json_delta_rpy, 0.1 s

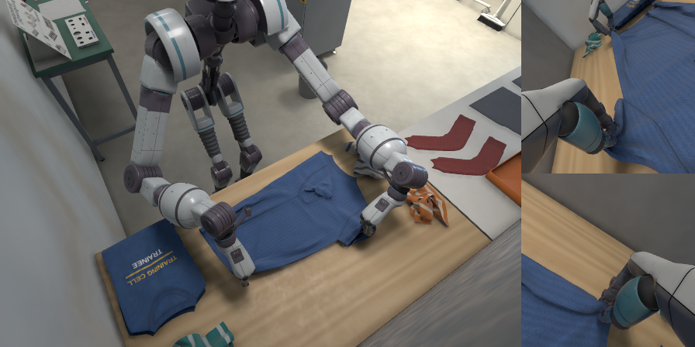R 734 -353 873, 0 0 -100, 99 -13 0, 0, tips 23 43 154, 33 63 155, 6 64 154. L 856 114 883, 11 2 -99, -9 100 1, 0, tips 21 -47 154, 29 -65 155, 5 -61 155. Base. Camera 1043 -495 1971, -46 32 -83, 57 82 0

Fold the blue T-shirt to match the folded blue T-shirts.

{"right": {"position": {"x": 7.7, "y": -1.0, "z": -4.7}, "rotation": {"roll": 0.1, "pitch": -0.1, "yaw": 1.3}}}
